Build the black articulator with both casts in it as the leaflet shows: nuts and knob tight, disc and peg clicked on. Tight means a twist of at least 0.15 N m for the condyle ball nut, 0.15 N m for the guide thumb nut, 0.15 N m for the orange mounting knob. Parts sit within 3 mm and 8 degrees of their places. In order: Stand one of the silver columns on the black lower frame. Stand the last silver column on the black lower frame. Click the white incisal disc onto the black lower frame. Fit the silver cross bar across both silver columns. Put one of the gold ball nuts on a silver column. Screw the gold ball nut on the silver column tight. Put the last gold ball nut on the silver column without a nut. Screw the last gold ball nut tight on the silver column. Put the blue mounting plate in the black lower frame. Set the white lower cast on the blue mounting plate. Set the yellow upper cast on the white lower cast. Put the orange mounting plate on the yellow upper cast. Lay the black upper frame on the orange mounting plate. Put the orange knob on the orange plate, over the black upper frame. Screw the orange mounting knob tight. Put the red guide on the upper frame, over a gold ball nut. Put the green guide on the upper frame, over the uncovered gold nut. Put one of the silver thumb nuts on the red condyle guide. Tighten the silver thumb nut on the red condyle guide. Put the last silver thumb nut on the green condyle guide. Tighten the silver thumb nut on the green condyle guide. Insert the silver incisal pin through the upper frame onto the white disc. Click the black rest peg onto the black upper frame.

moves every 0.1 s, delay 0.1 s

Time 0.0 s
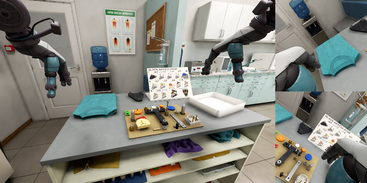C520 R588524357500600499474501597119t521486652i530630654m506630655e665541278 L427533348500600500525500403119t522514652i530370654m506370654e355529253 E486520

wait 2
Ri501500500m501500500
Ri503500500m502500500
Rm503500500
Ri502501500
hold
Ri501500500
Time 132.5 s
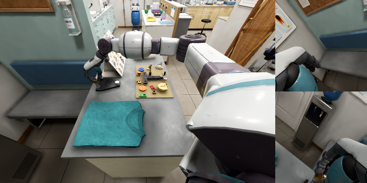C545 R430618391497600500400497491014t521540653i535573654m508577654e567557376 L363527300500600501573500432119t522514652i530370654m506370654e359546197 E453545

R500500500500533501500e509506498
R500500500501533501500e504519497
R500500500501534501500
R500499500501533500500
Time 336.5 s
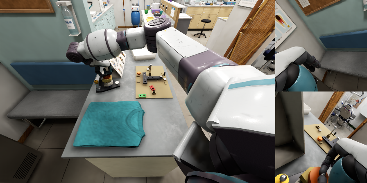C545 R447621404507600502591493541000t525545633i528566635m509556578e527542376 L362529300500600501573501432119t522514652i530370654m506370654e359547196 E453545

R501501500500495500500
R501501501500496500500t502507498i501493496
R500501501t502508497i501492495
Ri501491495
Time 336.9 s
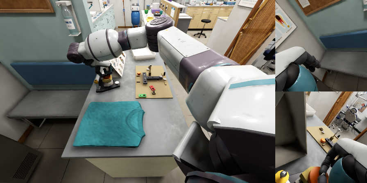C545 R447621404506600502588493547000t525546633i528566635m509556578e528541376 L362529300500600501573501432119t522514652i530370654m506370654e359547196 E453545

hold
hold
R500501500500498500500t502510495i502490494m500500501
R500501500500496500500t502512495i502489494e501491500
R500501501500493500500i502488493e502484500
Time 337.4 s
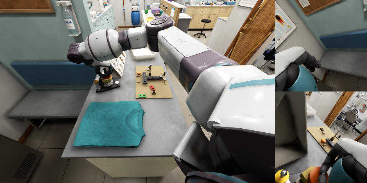C545 R447621404506600503587493549000t525546633i528566634m509556578e529541376 L362529300500600501573501432119t522514652i530370654m506370654e359547196 E453545

R500501501500490500500
R501501501500487500500
R501501501500485500500
R501501501500485500500i497488492
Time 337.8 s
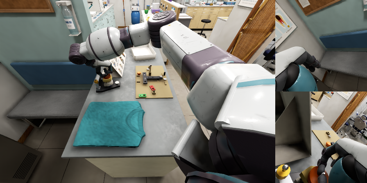C545 R447621405506600503579493561000t525546633i534565635m509556579e531536376 L362528300500600501573501432119t522514652i530370654m506370654e359547196 E453545

R500501501500486500500e511493501
R500501500500488500500
R500501500500491500500
R500501500500495500500
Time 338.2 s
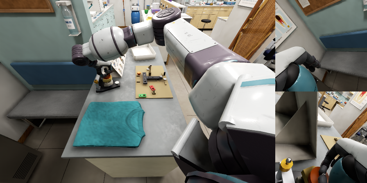C545 R447621405505600504566493575000t524546633i529566635m509556579e535534377 L362528300500600501573501432119t522514652i530370654m506370654e359547196 E453545

hold
R500501500
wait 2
R500500500t504512494i502488492
hold
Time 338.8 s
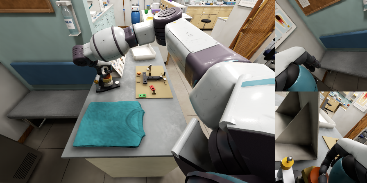C545 R447621405505600505564493577000t524546633i529566635m509556579e536534377 L362528300500600501573501432119t522514652i530370654m506370654e359547196 E453545

hold
hold
Rt502507497i502493496
Rt500501499i500499499
R500501500t500499500i500501500
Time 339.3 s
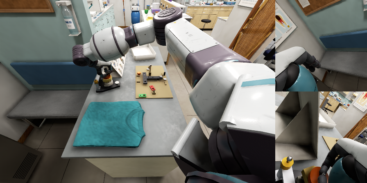C545 R447621405505600504564493577000t525546633i528566635m509556579e536534377 L362528300500600501573501432119t522514652i530370654m506370654e359547196 E453545

hold
Rt500499500
Rt500499500i500501500
Rt500495500i499504500
Rt500490502i498511500m500499506
Rt500489502i498513500m500500507
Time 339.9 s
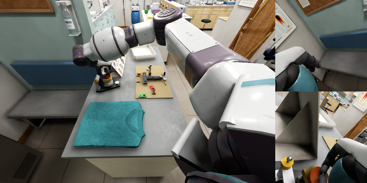C545 R447621405505600504564493577000t524543633i527569635m509556579e536534377 L362528300500600501573501432119t522514652i530370654m506370654e359547196 E453545

Rt500491501i499508500m500500507
Rt500494500i500501500m500500507
Ri500498500m500499506
Rm500500505
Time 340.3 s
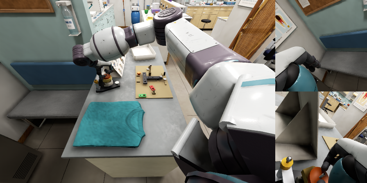C545 R447621405505600504564493577013t524534633i526580635m509555588e536534377 L362528300500600501573501432119t522514652i530370654m506370654e359547196 E453545

hold
Rt500499501m500500501
Rt499500501
Rt499501501
hold
Rt500501500
hold
Rt500501501
hold
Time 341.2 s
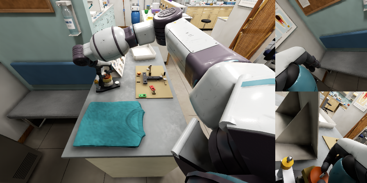C545 R447621405505600504564493577010t524535633i526578635m509554593e536534377 L362528300500600501573501432119t522514652i530370654m506370654e359547196 E453545

Rt500501501
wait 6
R500501501
hold
hold
R500498500t500500501
R500490500
R500483500
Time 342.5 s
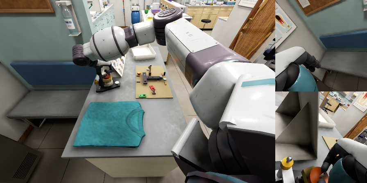C545 R447620405505600504564493577010t524536634i526578635m509554593e536534377 L362528300500600501573501432119t522514652i530370654m506370654e359547196 E453545

R500479500t500501499
R501482500t500502499
R500490500
hold
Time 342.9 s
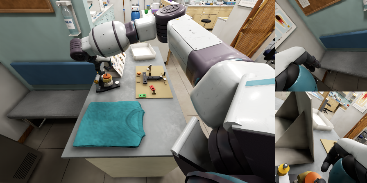C545 R448612405505600505564493577008t524538633i526578635m509554593e538531377 L362528300500600501573501432119t522514652i530370654m506370654e359547196 E453545

Rt500501500
hold
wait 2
R501500500
R501500500
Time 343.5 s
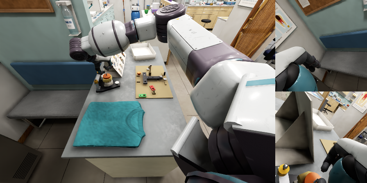C545 R447612405505600505564493577007t524539633i526578635m509554593e538531377 L362528300500600501573501432119t522514652i530370654m506370654e359547196 E453545

hold
hold
Rt500500501i500501502
Rt500494507i499509511m499502507
Rt500481517i500527519m498512535
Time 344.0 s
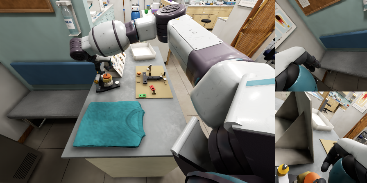C545 R448612405505600505564493577008t524538634i526579637m509554593e538531377 L362528300500600501573501432119t522514652i530370654m506370654e359547196 E453545

Rt500462519i502541516m499544557
Rt498460511i507538505m501571548
Rt499470501i507521498m502552524
Rt498485498i506509498m502529503
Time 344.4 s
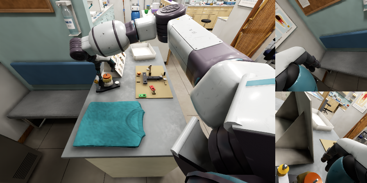C545 R448612405505600505564493577100t523497654i530625655m508610654e538531377 L362528300500600501573501432119t522514652i530370654m506370654e359547196 E453545

Rt499493498m501513499
Rt499497499
Rm500505500
R503498501500498500500t499507501i500497501m500495500
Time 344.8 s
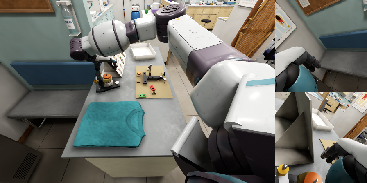C545 R448612405505600505564493577119t522487652i534630653m509630654e538531377 L362528300500600501573501432119t522514652i530370654m506370654e359547196 E453545

R511493502500493500500t500511501i500493501m500490500e518493501
R518491503500488500500t500513501i500491501m500488500e531490501
R523494503500484501500t500511500i500491500m500489500e540494501
R523499503500481501500t500511500i500491499m500489500e543498500
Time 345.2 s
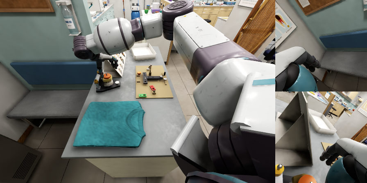C545 R453610406505600505555493584100t522499653i534621655m509619654e545528377 L362528300500600501573500432119t522514652i530370654m506370654e359547196 E453545

R523503503499480500500t500511500i500490500m500489500e545499498
R522502504500480500500t500511500i500490500m500489500
R522503504500480501500t500511500i500490500m500489500
R524507503500480500500t500511500i500489500m500489500
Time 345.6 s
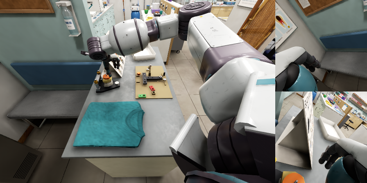C546 R461611408503600506529493595073t522513653i534608655m509604654e561529377 L362529301500600501573501432119t522514652i530370654m506370654e359547196 E453545

R523505504500479501500t500510500i500489500m500489500
R522504504500479501500t500509500i500489500m500490500
R523506504499480501500t500508500i500489500m500495500
R523505504499480500500t500501500i500495500m500495500
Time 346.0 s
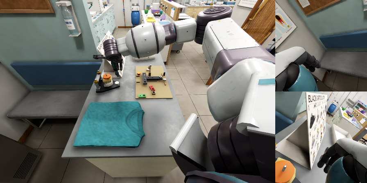C545 R470613409501600506500494600047t522525653i534594655m509591654e580532374 L362529301500600501573501432119t522514652i530370654m506370654e359547196 E453545

R522506503500480500500t500501500i500495500
R522506503500480501500t500499500i500499500m500500501
R523506504499480501500t500506499i499496499m500498499
R523505504499480501500t500501500i500498500m500499500
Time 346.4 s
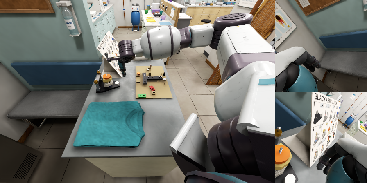C545 R478616410499600506472494596041t522527653i534589655m509588655e597536368 L362529301500600501573501432119t522514652i530370654m506370654e359547196 E453545

R523505504500480501500t500501500i500499500m500498500
R522506504500480501500t500508499i500496500m500495499
R522506505499479501500t500501500i500499500m500500501
R522506505499479501500i500501500m500502500
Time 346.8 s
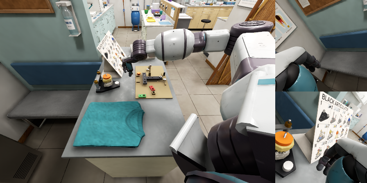C545 R487618412497600506446494584032t522533652i533585654m509584654e612540361 L362529301500600501573501432119t522514652i530370654m506370654e359547196 E453545

R523506504499480501500t500496501
R523506504499480500500m500501500
R523505504499480500500
R522506504499480500500e516509487
